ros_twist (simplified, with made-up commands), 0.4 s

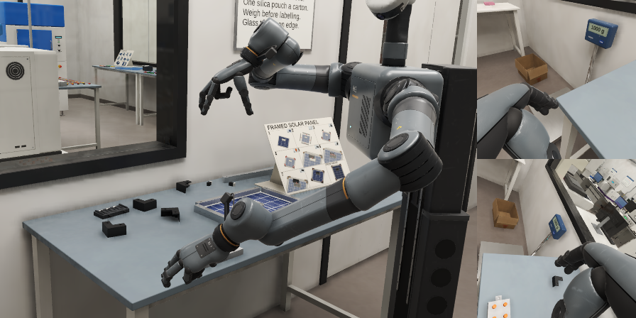R 505 61 425, -1 -1 -100, 100 0 -1, 96, tips 17 -13 122, 29 106 123, 6 107 125, -13 40 67. L 586 280 75, 13 -56 -82, -90 -42 14, 96, tips 17 13 122, 29 -104 124, 6 -107 125, -13 -40 67. Base. Camera 552 1368 620, -6 -97 -24, -100 5 4

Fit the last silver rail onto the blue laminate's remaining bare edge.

right_twist: {linear: {x: -0.002, y: -0.003, z: -0.001}, angular: {x: 0.00, y: 0.00, z: 0.00}}
right_gripper: {position: 0.096}
right_thumb: {thumb_x: 0.000, thumb_y: 0.000, thumb_z: 0.000}
right_index: {index_x: 0.000, index_y: 0.000, index_z: 0.000}
right_middle: {middle_x: 0.000, middle_y: 0.000, middle_z: 0.000}
right_ring: {ring_x: 0.000, ring_y: 0.000, ring_z: 0.000}
left_twist: {linear: {x: 0.001, y: -0.005, z: 0.001}, angular: {x: 0.00, y: 0.00, z: 0.00}}
left_gripper: {position: 0.096}
left_thumb: {thumb_x: 0.000, thumb_y: 0.000, thumb_z: 0.000}
left_index: {index_x: 0.000, index_y: 0.000, index_z: 0.000}
left_middle: {middle_x: 0.000, middle_y: 0.000, middle_z: 0.000}
left_ring: {ring_x: 0.000, ring_y: 0.000, ring_z: 0.000}
cmd_vel: {linear: {x: 0.002, y: 0.000}, angular: {z: -0.003}}
